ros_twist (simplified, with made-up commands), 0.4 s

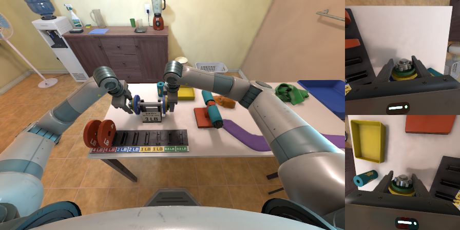R 623 0 83, 28 3 -96, -96 -1 -28, 66. L 613 240 82, 34 -3 -94, 94 1 34, 66. Base. Camera 137 0 576, 64 -1 -77, -1 -100 0

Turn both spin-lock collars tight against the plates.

right_twist: {linear: {x: -0.001, y: 0.001, z: 0.001}, angular: {x: 0.00, y: 0.00, z: 0.00}}
right_gripper: {position: 0.064}
left_twist: {linear: {x: -0.001, y: 0.001, z: 0.001}, angular: {x: 0.00, y: 0.00, z: 0.00}}
left_gripper: {position: 0.064}
cmd_vel: {linear: {x: 0.000, y: 0.000}, angular: {z: 0.000}}
